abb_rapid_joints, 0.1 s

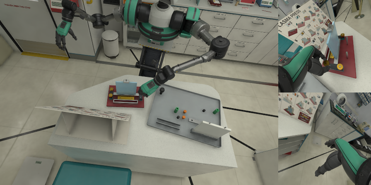R joints 4 59 41 110 60 -99 7, 400 -522 221, -1 0 -100, 98 -20 -1, 96, tips 15 -12 123, 21 106 124, 4 106 125, -13 107 122, -28 104 102. L joints 103 39 -108 94 98 -36 16, 538 25 101, -12 -18 -98, -76 65 -3, 10, tips 15 -29 124, 16 -63 126, 6 -45 63, -10 -43 56, -22 -42 51. Torso joints 288. Base. Camera 1055 84 868, -55 -9 -83, -27 96 8
T_ROB_R: MoveAbsJ [4.3,59.2,41.1,110.4,60.1,-98.7,7.0], vmax, fine, tool0;
T_ROB_R: g_MoveTo 96.0;
T_ROB_R: Set_thumb [15.0,-12.1,123.1];
T_ROB_R: Set_index [21.1,105.7,124.2];
T_ROB_R: Set_middle [4.0,106.3,125.3];
T_ROB_R: Set_ring [-12.5,106.7,121.6];
T_ROB_R: Set_little [-28.1,104.4,102.2];
T_ROB_L: MoveAbsJ [103.4,38.6,-108.3,94.1,98.3,-36.4,16.0], vmax, fine, tool0;
T_ROB_L: g_MoveTo 9.8;
T_ROB_L: Set_thumb [15.0,-28.9,124.5];
T_ROB_L: Set_index [15.8,-62.9,125.6];
T_ROB_L: Set_middle [6.4,-44.5,62.7];
T_ROB_L: Set_ring [-9.9,-43.3,55.7];
T_ROB_L: Set_little [-21.8,-41.9,50.9];
Set_torso [287.7];
Set_base [0.0,0.0,0.0];

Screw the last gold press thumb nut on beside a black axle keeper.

T_ROB_R: MoveAbsJ [4.3,59.2,41.1,110.5,60.1,-98.7,7.1], vmax, fine, tool0;
T_ROB_R: Set_thumb [14.9,-12.0,123.1];
T_ROB_L: MoveAbsJ [102.3,37.4,-109.3,93.2,95.6,-34.4,18.5], vmax, fine, tool0;
T_ROB_L: g_MoveTo 0.0;
T_ROB_L: Set_thumb [17.0,-41.0,121.4];
T_ROB_L: Set_index [17.1,-52.1,122.0];
T_ROB_L: Set_middle [6.4,-44.3,62.5];
T_ROB_L: Set_ring [-9.9,-42.8,55.8];
T_ROB_L: Set_little [-21.4,-41.8,50.9];
Set_base [0.0,-0.1,0.0];
